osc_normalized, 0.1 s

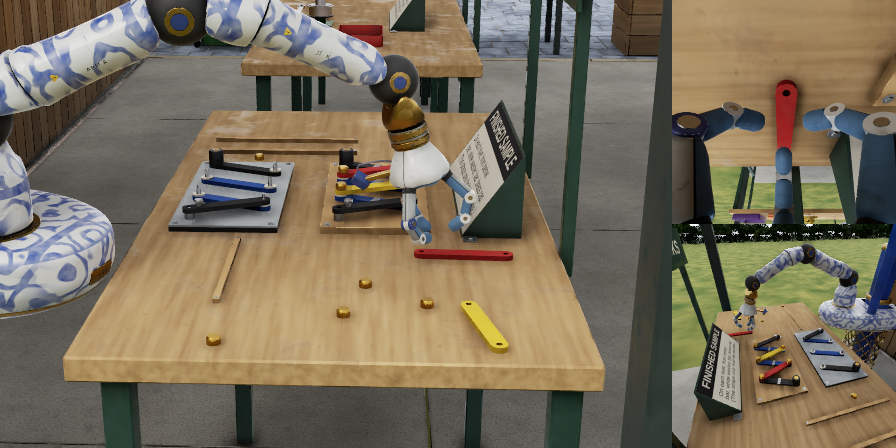R 687 260 897, 27 7 -96, 24 96 14, 41, tips 0 -29 132, 25 14 132, -25 14 133. Base. Camera 1043 -1329 1491, -29 90 -34, 95 31 0

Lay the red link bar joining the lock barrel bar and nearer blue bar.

[0.007, 0.000, -0.016, -0.001, 0.002, -0.006, 0.42, 0.000, 0.000, 0.000, 0.000, 0.000, 0.000, 0.000, 0.000, 0.000, 0.000, 0.000, 0.000]
